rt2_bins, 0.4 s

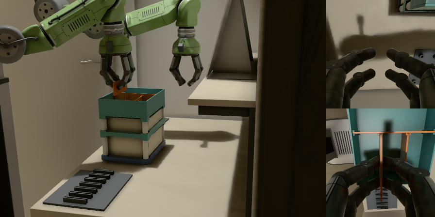R 399 19 236, 3 7 -100, 100 -5 2, 0, tips 18 -5 146, 18 7 146, -18 6 146, -18 -6 145. L 568 226 210, 0 0 -100, -100 7 0, 15, tips 19 16 146, 18 -15 146, -18 -16 146, -18 16 146. Base. Camera 794 -1053 447, -23 94 -25, 97 23 -2

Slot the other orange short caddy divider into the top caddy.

0 127 128 122 132 133 129 255 128 128 128 128 128 127 128 129 129 128 128 128 128 128 128 128 128 128 224 128 128 128 128 128 128 128 128 128 128 128 128 128 128 128
